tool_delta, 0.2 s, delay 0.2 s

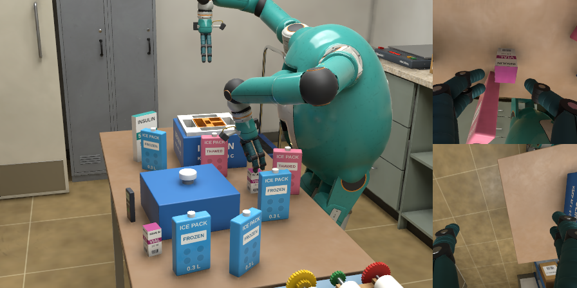R -42 408 2151, 0 100 0, 12 0 -99, 126, tips 0 -75 146, 12 74 147, -12 74 147. L 121 607 1498, 25 96 8, -30 0 95, 55, tips 0 37 145, 12 -36 147, -12 -36 147. Base. Camera 1504, 0 34 94, 100 -1 0

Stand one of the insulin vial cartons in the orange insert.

R500500500 L505501530500500502485t500492501i500508500m500508500
